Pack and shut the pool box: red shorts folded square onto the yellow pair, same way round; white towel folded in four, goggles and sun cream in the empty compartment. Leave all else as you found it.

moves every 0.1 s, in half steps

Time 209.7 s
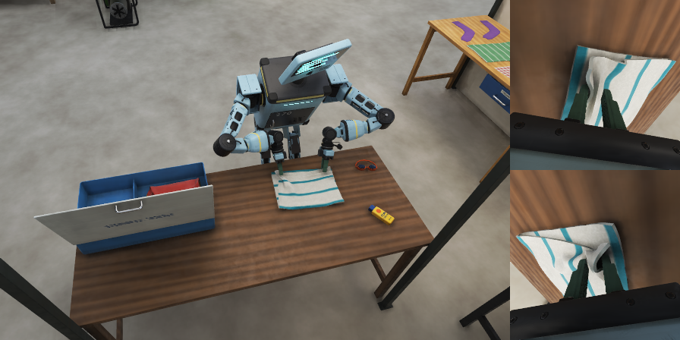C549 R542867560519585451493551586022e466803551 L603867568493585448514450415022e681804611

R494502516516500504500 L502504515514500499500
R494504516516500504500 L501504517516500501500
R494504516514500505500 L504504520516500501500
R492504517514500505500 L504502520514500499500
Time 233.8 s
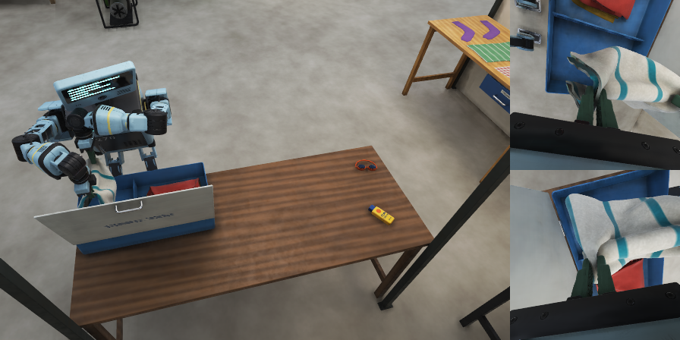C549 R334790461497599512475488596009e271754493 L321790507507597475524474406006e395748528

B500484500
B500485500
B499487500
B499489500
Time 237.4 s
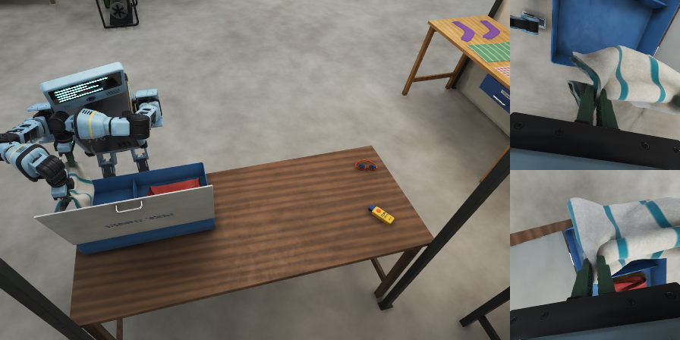C549 R311791456488599509476489596009e253751490 L299790502496597476525478406006e377750523

R464504494498500509500 L466504493500502508500
R466504493498500509500e482488505 L466504493500500508500
R466504493498500509500e483480509 L466504493502500510500
R469502493498500509500e485486508 L469504493502502510500
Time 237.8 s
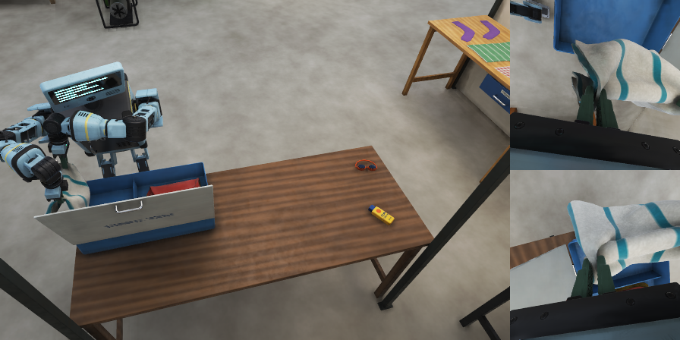C549 R303792455482598507477489597009e249749491 L291791500489597478526481405006e373752522

R469504493498500509500e483496504 L469504493500502508500
R469506493498500509500e483500501 L469506493499500510500
R469506493498498509500e485498502 L467506494500500511500
R467508491498498509500 L466510493500502511500
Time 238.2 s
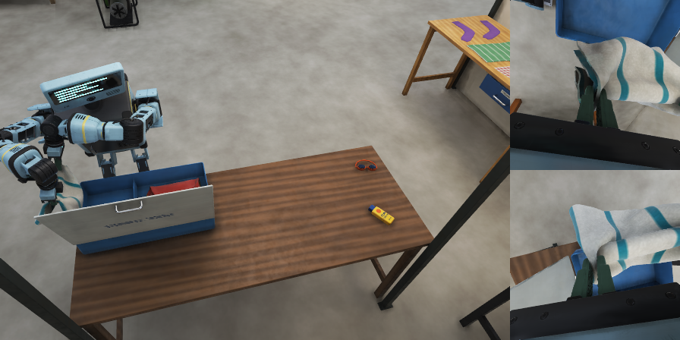C549 R297793453476597505477489597009e245748491 L284793499482596478526483405006e370754521

R466512490496500510500 L464512492500502511500
R464514492498500511500 L466516490499500513500
R464518492498500511500 L467520491498500511500
R467522491498498511500 L469522493498502511500
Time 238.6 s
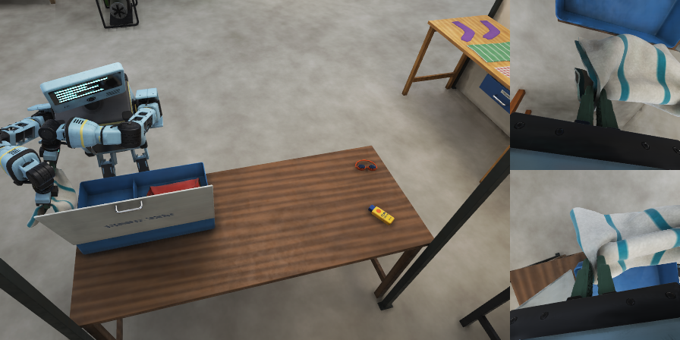C549 R289797451468595503478490597009e242749491 L277796497474594477526484405006e367758519

R473524494498498511500 L473524494499502513500
R480526495498500511500 L481524497500500511500
R489526498496500510500 L491526498500500508500
R496528499 L496530499499500507500
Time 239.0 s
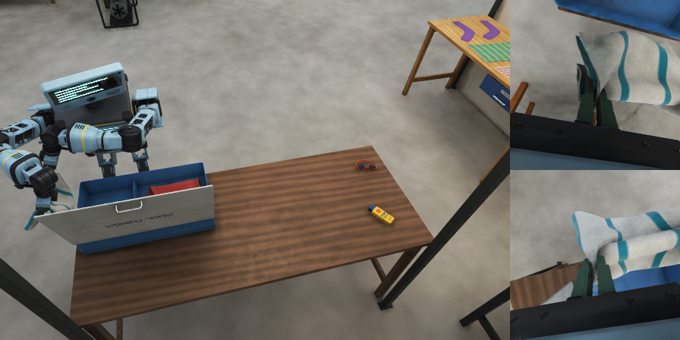C549 R285802450461592501478490597009e241751491 L273802496467592477527486405006e367763518

R500532500499500504500 L500534500500500506500
R500538500 L501536501
R503538500500500503500 L503538500500500503500
R504536501500498503500 L504534501499500504500
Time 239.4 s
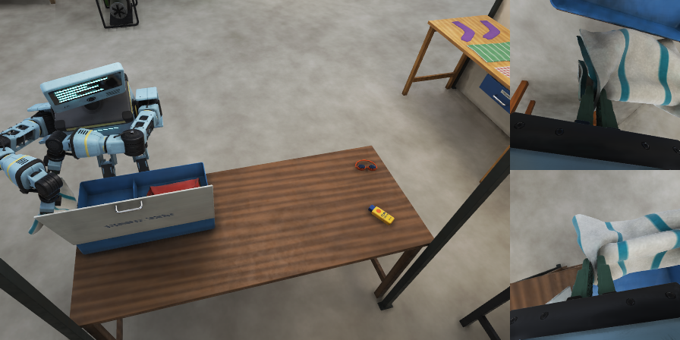C549 R285810450459591501478489597009e241754489 L274810496465591477527486405006e369768517

R506530503 L506528503
R509520502499500501500 L510520504
R513512504 L513512504
R520508505 L519508506
